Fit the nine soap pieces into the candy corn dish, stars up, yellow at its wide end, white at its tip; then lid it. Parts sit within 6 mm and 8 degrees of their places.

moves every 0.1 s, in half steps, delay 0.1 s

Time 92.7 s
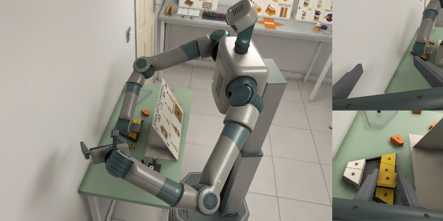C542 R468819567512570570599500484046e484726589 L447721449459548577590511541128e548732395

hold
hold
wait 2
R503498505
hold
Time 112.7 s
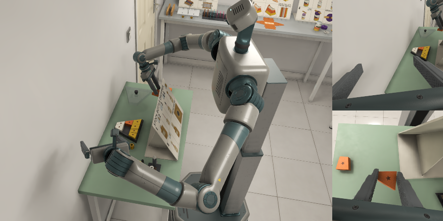C542 R500808635547588492483500401046e541740685 L446721449459548577590512541128e548732395

R438502400500416502500e353488412
R437504393500416500500e351480400
R435504385500416500500e350472386
R432506379500418498500e349460372
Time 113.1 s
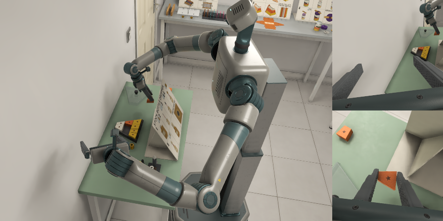C542 R491809621546588511524500403046e524738675 L446721449459548577590512541128e548731395

R431508373502418498500e352444357
R428510372502420498500e357432342
R424512369504420499500e376444328
R422514369504422499500e400468314
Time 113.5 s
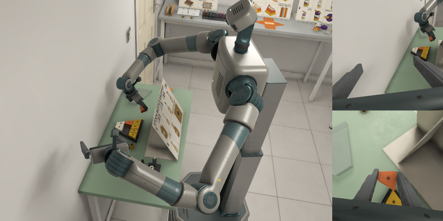C542 R479811600538587532565499424046e500731653 L446721449459548577590512541128e548731395

R417520368505422497500
R416524372505426497500
R419528384508430498500
R429528404508440498500
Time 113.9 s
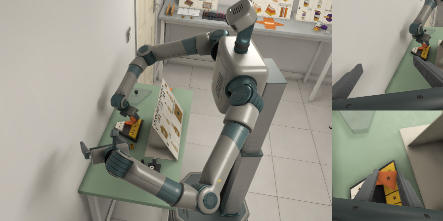C542 R466814579523585547591499457046e486727623 L446721448459548577590511541128e548731395

R440528427506452501500
R460522453504468501500
R479512478502482502500
R492504493
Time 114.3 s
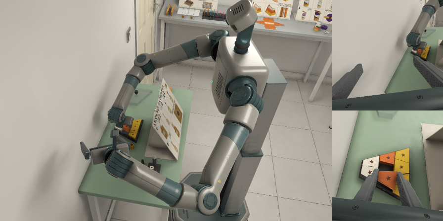C542 R456818567510583555598500483046e484729600 L446721448459548577590511541128e548731395

hold
hold
hold
hold
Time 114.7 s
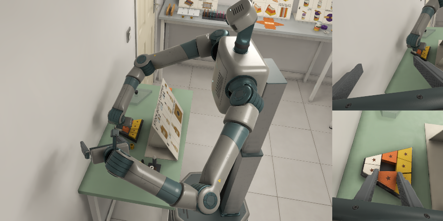C542 R455819566509583556599500484046e484729600 L447721449459548577590512541128e548731395

hold
R505500503
R505500505
hold
hold
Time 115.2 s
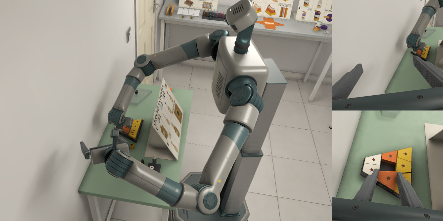C542 R456819566509583556599500484046e484729600 L447721449459548577590511541128e548731395

hold
hold
R503502504
R503508504
R503516505
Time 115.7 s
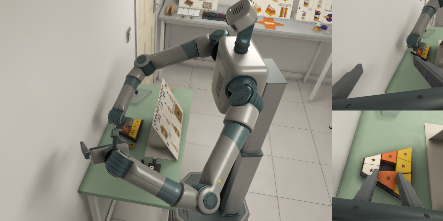C542 R456819567509583556599500484046e484729600 L447721449459548577590511541128e548731395

R503520504
R503522504
R500522502
R500518500
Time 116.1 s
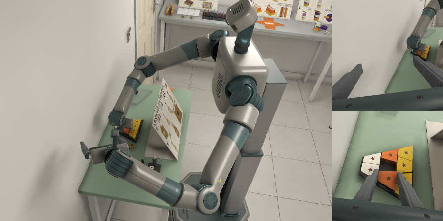C542 R456823567509583556599500484046e485731599 L447721449459548577590511541128e548731395

R502514498
hold
hold
hold
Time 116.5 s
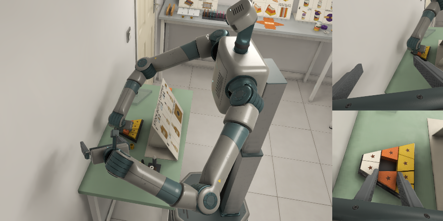C542 R456825567509583556599500484046e485733598 L446721449459548577590511541128e548731395

hold
R502498502498500500510
R502498502498500500508
hold
R501498504500500500500
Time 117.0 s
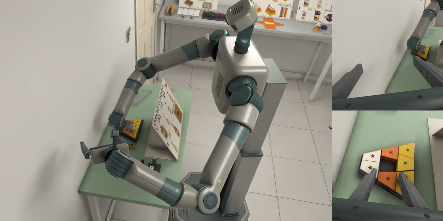C542 R456825566509583555599500484055e486733598 L447721449459548577590511541128e548731395

R501494504500500500504
R503484504
R502476512498500500512
R504470530496500501500
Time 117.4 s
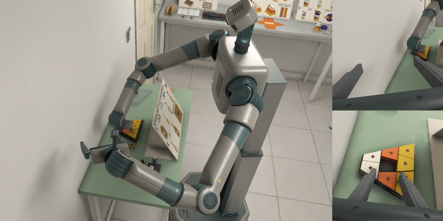C542 R456824567509583555599500484066e485732599 L446721449459548577590511541128e548731395

R506474560492500502500e491474575
R511480592488502500500
R515488621484502501500
R521494641482502502500
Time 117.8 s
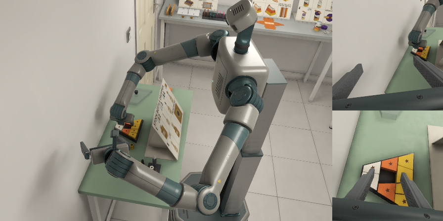C542 R457820579508586550599500484066e485728616 L446721449459548577590511541128e548732395

R525496652482502502500
R530498655484502503500e549474666
R538500655486502503500e557472658
R544502654486502503500e566470650
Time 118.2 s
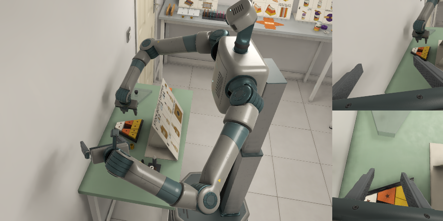C542 R461820603507590542599500483066e492724644 L447721449459548577590512541128e548731395

R550502653488502500500
R558502651490502500500
R568502649
R575502646496500501500
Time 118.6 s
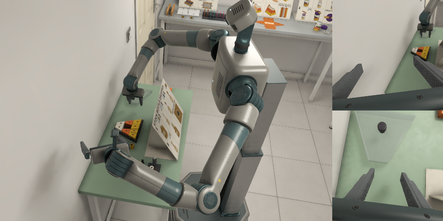C542 R468821625507593537598500482066e501720662 L447721449459548577590511541128e548732395

R586502639
R593502634
R604500627502502500500
R613500620504502499500e598466578
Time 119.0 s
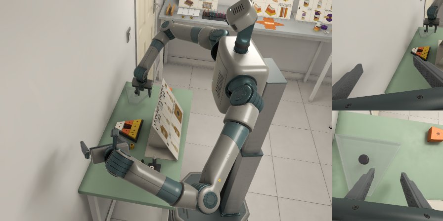C542 R483821650506593536598500482066e522714685 L447721449459548577590512541128e548732395

R621498612506502499500
R630498604508502498500
R633498591509502496500
R630496577511502496500
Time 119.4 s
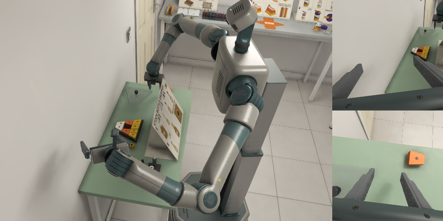C542 R503821667507592539598500481066e539709696 L447721449459548577590512541128e548732395

R615496562512502498500
R593496546510502498500
R568496531
hold
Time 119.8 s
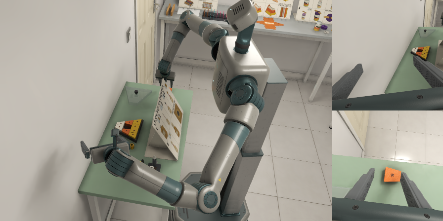C542 R519821676509589544598500480066e549706701 L447721449459548577590512541128e548731395

hold
hold
hold
hold
hold
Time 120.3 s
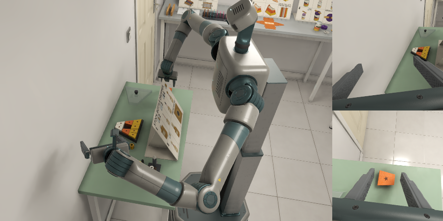C542 R521821677509589544598500480066e550706701 L447721449459548577590512541128e548731395

hold
R502498498
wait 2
R502514498
R502526498500498500500
R502536500
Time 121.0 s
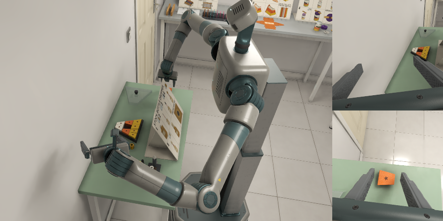C542 R521822676509589544598500480066e549707701 L447721449459548577590512541128e548731395

R502534500
R502528500
R502518500
hold
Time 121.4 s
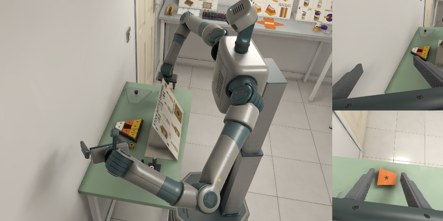C542 R521827676509589544598500481066e548709700 L446721449459548577590512541128e548731395

R502504500500500500475
hold
R502500500
hold
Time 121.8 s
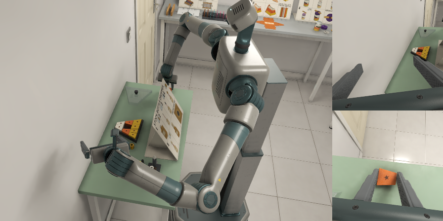C542 R521828676509589544598500481046e547710700 L447721449459548577590512541128e548731395

R502498500
R502492500500500500493
R500484498500500500504
R488472492
R470464482498500500500
R441466461494500501500e465492489
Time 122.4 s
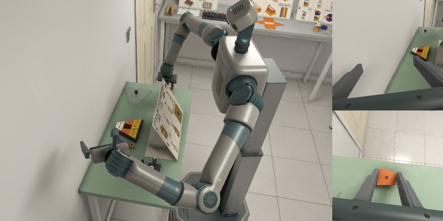C542 R520826676509589544598500481046e547709700 L447721449459548577590512541128e548732395

R414472442490498502500
R393482420490498502500
R384488404490498502500
R383492391491498504500
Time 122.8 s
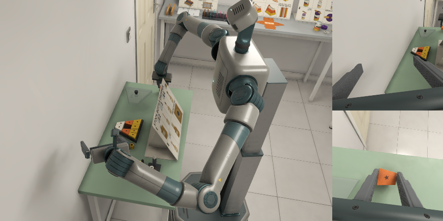C542 R506822666508591540598499481046e537710695 L447721449459548577590512541128e548732395

R390494382493498504500
R398496374493498504500e392530420
R405496369
R412496363
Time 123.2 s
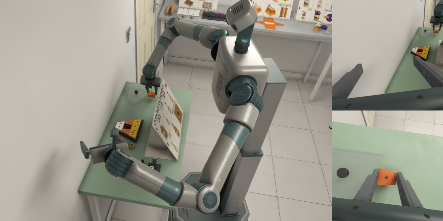C542 R490821650507593536598500482046e525714687 L446721449459548577590512541128e548732395

R418496360
R425496356500498500500
R431496355502498502500
R436494352504498501500e408528364
